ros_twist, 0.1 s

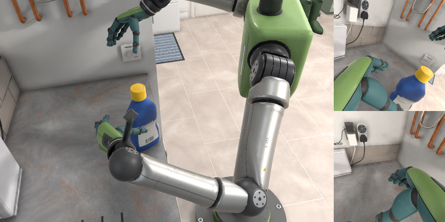R 511 129 1263, 19 46 -87, 95 -32 4, 82, tips 15 0 125, 21 96 126, 4 98 125, -12 99 122, -28 98 106. L 456 386 1160, -18 -84 -52, -97 24 -6, 96, tips 15 12 123, 21 -106 124, 4 -106 125, -13 -107 122, -28 -104 102. Camera 218 959 1761, 14 -72 -68, -99 -15 -5

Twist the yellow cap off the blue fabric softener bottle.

right_twist: {linear: {x: -0.121, y: 0.221, z: -0.059}, angular: {x: -0.49, y: 0.17, z: 0.19}}
right_gripper: {position: 0.088}
right_thumb: {thumb_x: 0.000, thumb_y: 0.000, thumb_z: 0.000}
right_index: {index_x: 0.000, index_y: 0.000, index_z: 0.000}
right_middle: {middle_x: 0.000, middle_y: 0.000, middle_z: 0.000}
right_ring: {ring_x: 0.000, ring_y: 0.000, ring_z: 0.000}
right_little: {little_x: 0.000, little_y: 0.000, little_z: 0.000}
left_twist: {linear: {x: 0.119, y: -0.137, z: -0.195}, angular: {x: -0.28, y: 0.28, z: -1.09}}
left_gripper: {position: 0.096}
left_thumb: {thumb_x: 0.000, thumb_y: 0.000, thumb_z: 0.000}
left_index: {index_x: 0.000, index_y: 0.000, index_z: 0.000}
left_middle: {middle_x: 0.000, middle_y: 0.000, middle_z: 0.000}
left_ring: {ring_x: 0.000, ring_y: 0.000, ring_z: 0.000}
left_little: {little_x: 0.000, little_y: 0.000, little_z: 0.000}
